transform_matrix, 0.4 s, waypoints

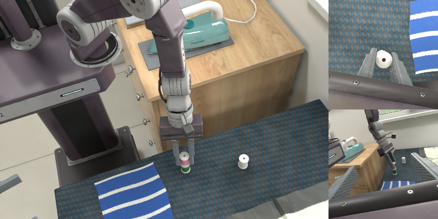R 437 -53 275, -28 96 -8, 96 29 4, 110. L 364 328 66, 30 -9 -95, -29 -96 0, 27. Camera 810 219 954, -58 10 -81, 31 95 -10
right matrix: -0.065 0.958 -0.281 0.437 0.067 0.285 0.956 -0.053 0.996 0.044 -0.083 0.275; gripper: 0.110
left matrix: 0.908 -0.292 0.299 0.364 -0.279 -0.956 -0.087 0.328 0.312 -0.004 -0.950 0.066; gripper: 0.027

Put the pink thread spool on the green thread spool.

right matrix: -0.066 0.957 -0.281 0.438 0.067 0.285 0.956 -0.052 0.996 0.044 -0.083 0.275
left matrix: 0.914 -0.283 0.291 0.364 -0.270 -0.959 -0.084 0.329 0.303 -0.002 -0.953 0.064; gripper: 0.065
